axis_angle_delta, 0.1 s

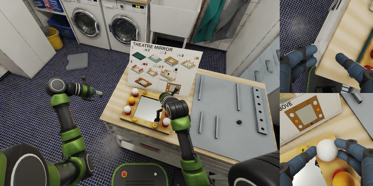R 501 -185 96, 46 -39 -80, -64 -77 0, 30, tips 0 -23 145, 12 22 146, -12 25 146. L 509 250 112, 28 -19 -94, 5 -98 21, 32, tips 0 25 146, 12 -24 147, -12 -24 146. Base. Head 0 57. Camera 102 1 792, 54 0 -84, 0 -100 0

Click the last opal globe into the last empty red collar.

right position: 0.0 0.0 -0.1; gripper: 1.5; thumb: 0.0 0.9 -0.2; index: 0.0 -0.5 -0.1; middle: 0.0 -1.0 -0.3
left position: 0.0 0.0 0.0; gripper: 3.2; thumb: 0.0 0.0 0.0; index: 0.0 0.0 0.0; middle: 0.0 0.0 0.0
